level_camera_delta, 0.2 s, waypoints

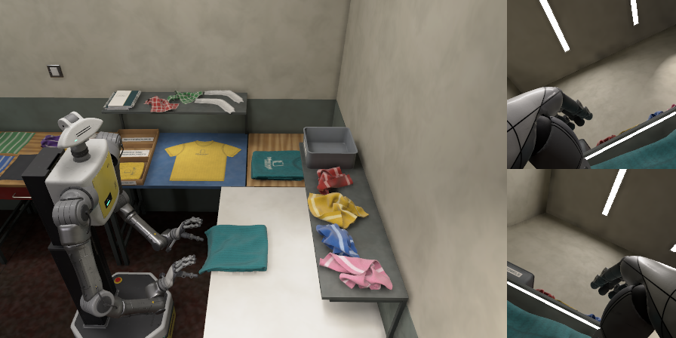R -280 1483 1187, 97 -1 23, -1 -100 0, 104, tips 9 -10 133, 25 113 134, 7 112 135, -11 114 131. L -277 1483 1406, 97 0 -25, 0 100 0, 104, tips 9 10 133, 25 -113 135, 7 -113 135, -11 -113 132. Base. Camera 1485, 0 61 80, 100 0 0

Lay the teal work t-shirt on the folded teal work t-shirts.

R521502501500502500500t500500500m500500500r500500500 L521502498500499500500t499501500i500500500m500500500r500500499 B500500500
